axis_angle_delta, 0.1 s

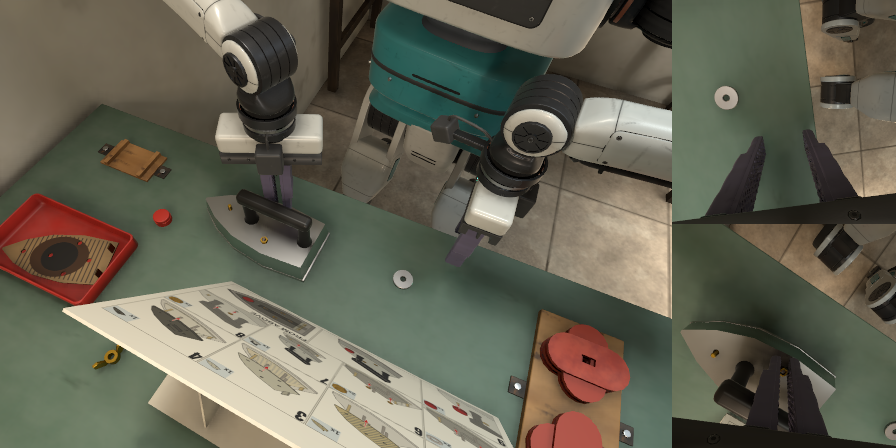R 401 -121 57, 3 3 -100, -53 85 0, 9. L 310 148 54, 0 0 -100, -99 -13 0, 46. Base. Camera 666 118 580, -46 -24 -86, -52 85 4

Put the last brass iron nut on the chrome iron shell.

right position: 0.1 -0.1 -0.2; rotation: -0.61 -0.68 -0.42 0.3; gripper: 0.0
left position: 0.0 0.0 0.0
base: 0.0 0.0 0.0
